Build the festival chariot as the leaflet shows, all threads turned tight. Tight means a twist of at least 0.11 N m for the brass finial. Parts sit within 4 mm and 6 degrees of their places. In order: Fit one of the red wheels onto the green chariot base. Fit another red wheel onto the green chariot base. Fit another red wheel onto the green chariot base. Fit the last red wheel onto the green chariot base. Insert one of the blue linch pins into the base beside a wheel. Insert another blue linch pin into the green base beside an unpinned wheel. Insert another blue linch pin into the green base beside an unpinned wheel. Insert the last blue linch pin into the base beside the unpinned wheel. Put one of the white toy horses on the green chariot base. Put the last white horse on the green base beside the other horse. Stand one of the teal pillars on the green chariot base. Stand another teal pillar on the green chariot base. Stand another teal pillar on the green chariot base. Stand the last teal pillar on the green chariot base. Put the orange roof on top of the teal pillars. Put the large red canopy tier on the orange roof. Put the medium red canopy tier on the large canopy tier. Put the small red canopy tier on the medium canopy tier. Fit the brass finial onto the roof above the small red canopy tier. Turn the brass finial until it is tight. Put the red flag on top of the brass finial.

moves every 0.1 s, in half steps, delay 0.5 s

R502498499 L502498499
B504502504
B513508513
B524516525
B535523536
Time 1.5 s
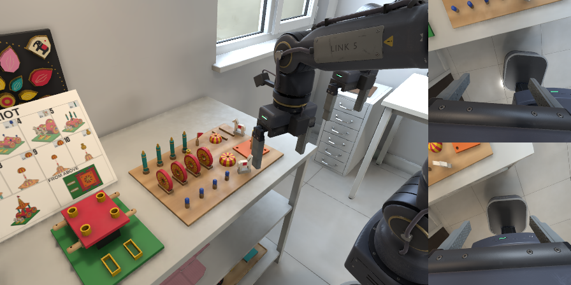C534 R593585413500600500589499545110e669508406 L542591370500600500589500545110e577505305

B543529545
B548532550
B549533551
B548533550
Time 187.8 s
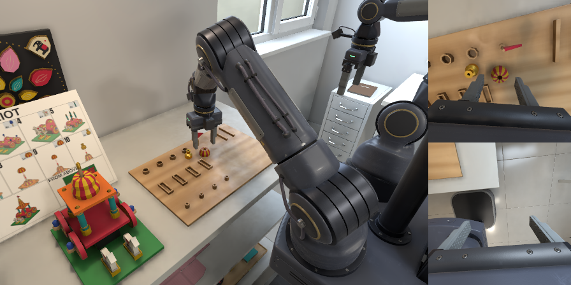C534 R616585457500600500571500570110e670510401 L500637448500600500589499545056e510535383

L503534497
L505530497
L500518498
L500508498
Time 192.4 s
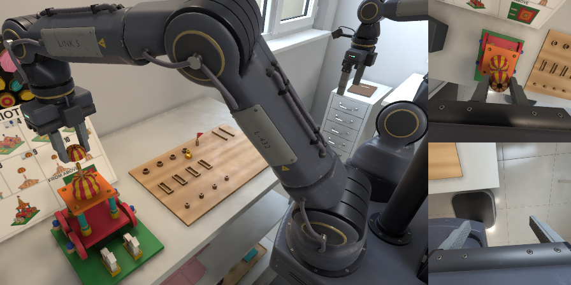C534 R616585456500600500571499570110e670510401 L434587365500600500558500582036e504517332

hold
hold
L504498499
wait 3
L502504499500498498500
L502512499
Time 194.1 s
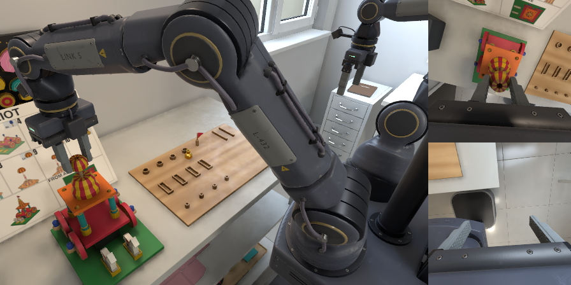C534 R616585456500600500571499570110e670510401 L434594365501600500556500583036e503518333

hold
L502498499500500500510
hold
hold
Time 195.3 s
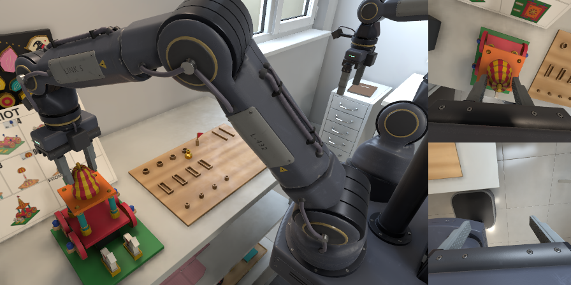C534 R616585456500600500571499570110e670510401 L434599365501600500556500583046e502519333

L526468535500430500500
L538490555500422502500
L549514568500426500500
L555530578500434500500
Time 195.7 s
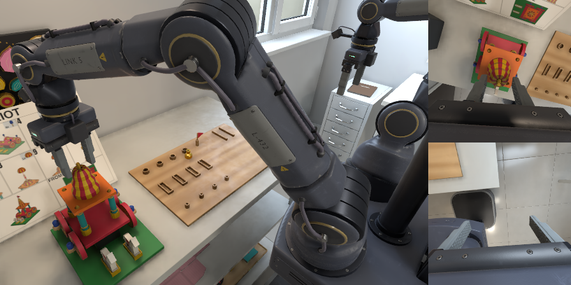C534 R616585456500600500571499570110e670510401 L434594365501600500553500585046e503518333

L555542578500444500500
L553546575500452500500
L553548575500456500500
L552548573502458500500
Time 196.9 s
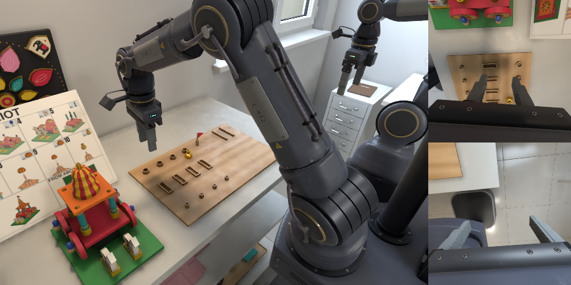C534 R616585456500600500571499570110e670510401 L463609408500600499437501578046e511516355

L550552570502464500500
L547550566500466500500
L535538550500474500500
L523524533502482500500
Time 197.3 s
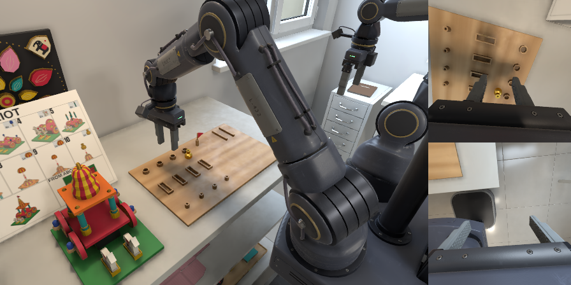C534 R616585457500600500571499570110e670510401 L474621424500600499417501556046e512521368

L513510516502490500500
hold
hold
hold
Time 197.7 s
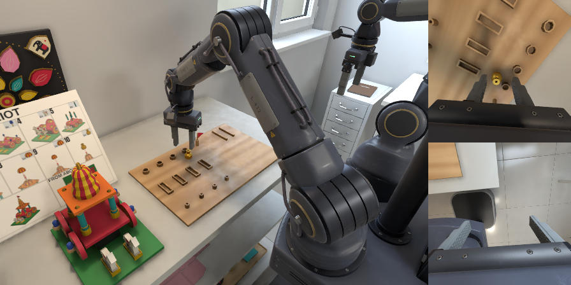C534 R616585457500600500571499570110e670510401 L484632439500600499405501533046e517529382

hold
L499498498
L497498497
hold
hold
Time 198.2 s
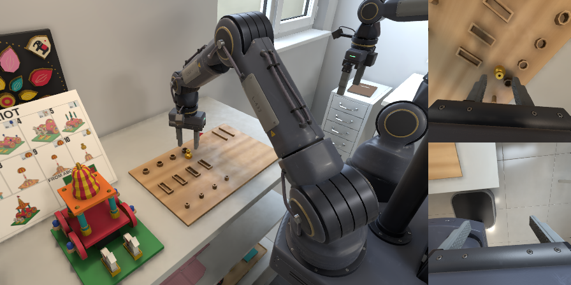C534 R616585457500600500571500570110e670510401 L486635442500600500404500527046e519531387

hold
L503510495
L504522493
L501536494
L501542496
L500538498
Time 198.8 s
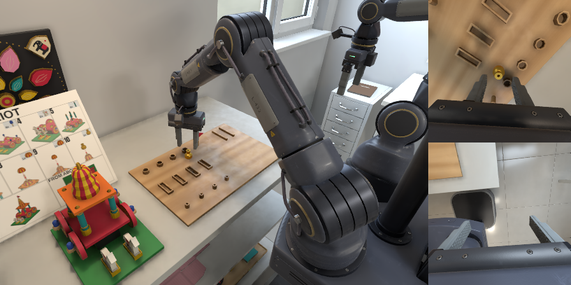C534 R616585457500600500571500570110e670510401 L486635442500600500404500527046e519531387

L500526498
L502512499
hold
L500498498
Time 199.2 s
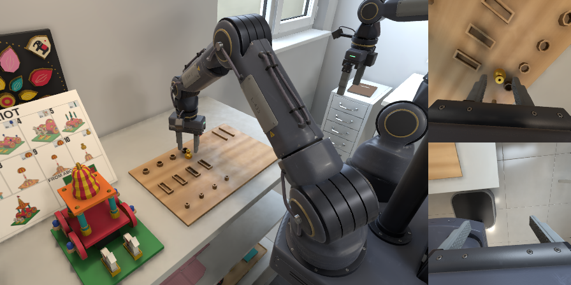C534 R616585457500600500571500570110e670510401 L486639442500600500404500527046e518533388

L500498498500502500460
L500498498500502500460
L500498498500500500460
hold
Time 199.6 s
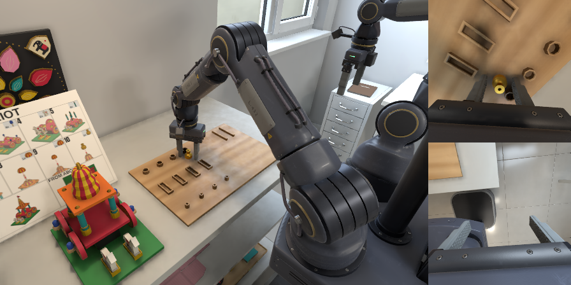C534 R616585457500600500571500570110e670510401 L486646441500600500404500527046e517536390

L500498498500500500468
hold
hold
hold
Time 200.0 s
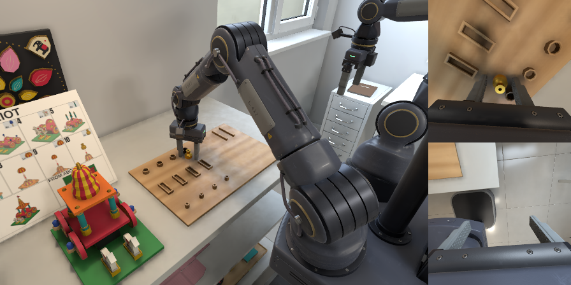C534 R616585457500600500571500570110e670510401 L486645441500600500404500528046e517536390

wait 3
L499476498
L497450495
L490422483502498500500
L480406466500496500500
L467406450500496500500
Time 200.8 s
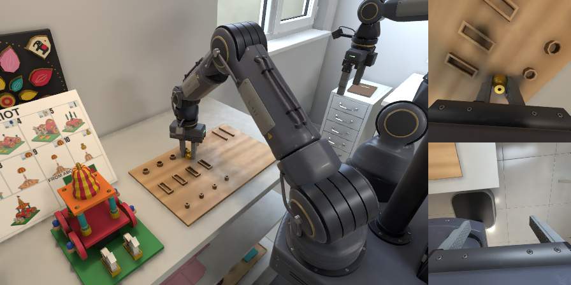C534 R616585457500600500571500570110e670510401 L486645441500600500404500527025e517536390

L460418438
L452426428500498500500e486462434
L447432423498496500500e484468434
L448440421
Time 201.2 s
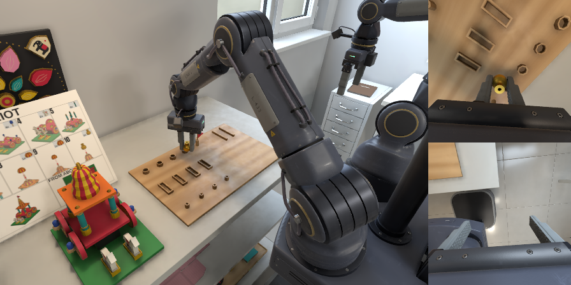C534 R616585457500600500571500570110e670510401 L485633439500600500404500526025e519531386

L444442418500498500500
L445448416
L445452414
L445456416500498500500
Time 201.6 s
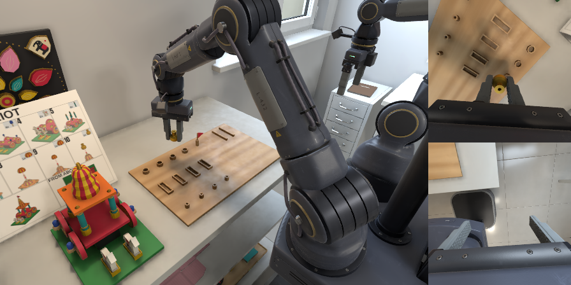C534 R616585457500600500571500570110e670510401 L476616426500600501403500524025e518521372

L442454413
L442456413498498500500
L444458413
L444460413500498500500
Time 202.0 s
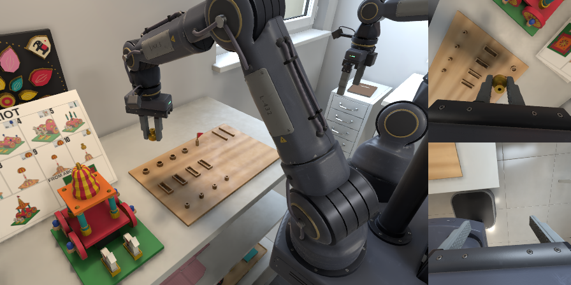C534 R616585456500600500571500570110e670510401 L464604408500600500403500523025e515515359

L442462411500496500500
L444468413
L445474416500496502500
L463496443500496502500
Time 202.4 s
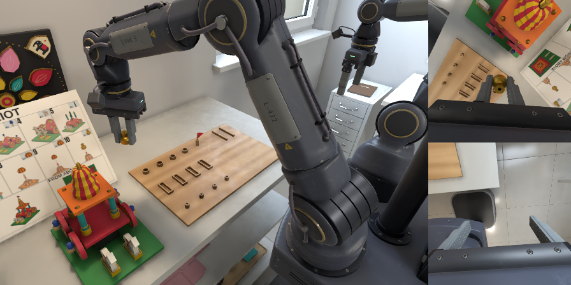C534 R616585456500600500571500570110e670510401 L451595390501600500402501522025e513513349

L481512468
L495512488
L499504496500498500500
hold
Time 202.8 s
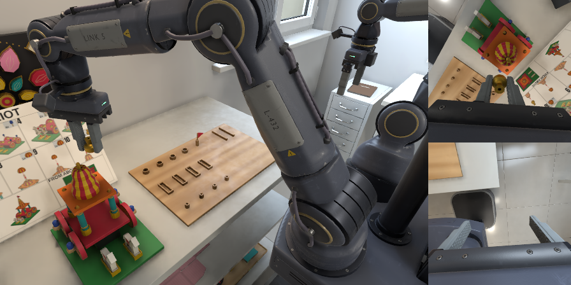C534 R616585456500600500571499570110e670510401 L438587371501600500402501520025e510514343

hold
hold
hold
L504498501
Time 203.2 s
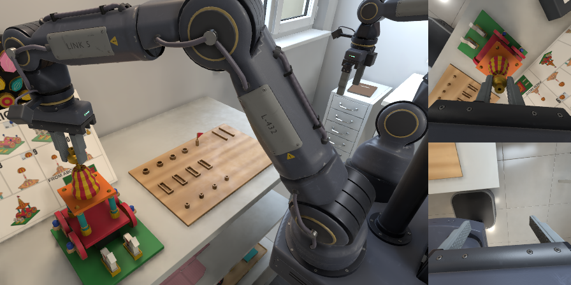C534 R616585456500600500571499570110e670510401 L433589364500600500402500518025e507516341

hold
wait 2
L504502499
L504508499
L504510499500502502500
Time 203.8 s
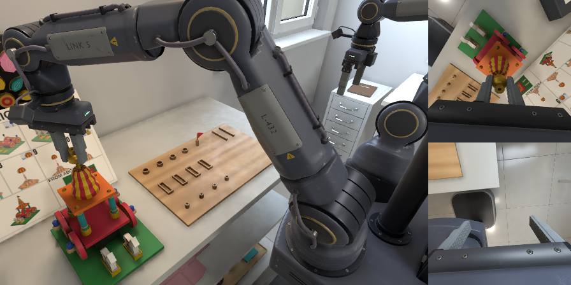C534 R616585456500600500571499570110e670510401 L434589365500600500402500517025e507516342

L502512499
L502512499500500500500
L502512499
L502506499
L502504499
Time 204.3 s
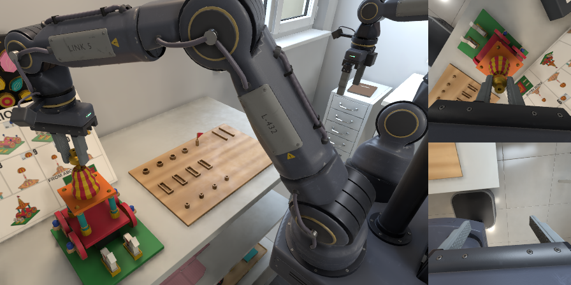C534 R616585456500600500571499570110e670510401 L434590365500600500402500517025e507516342

hold
hold
L502504499500544500500
L502504499500588500500
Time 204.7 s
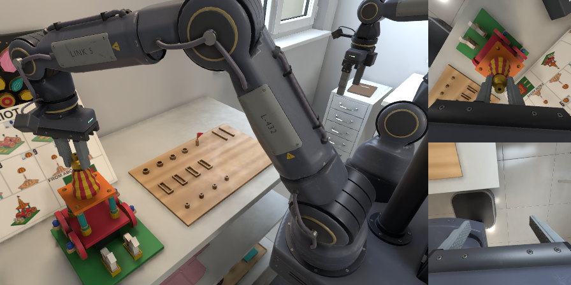C534 R616585456500600500571499570110e670510401 L434593365500600500402500518025e507516342

L500504498500602500500
L500504498498606500500
L502504499498604500500
L502504499500608500500
L502504499500608500500
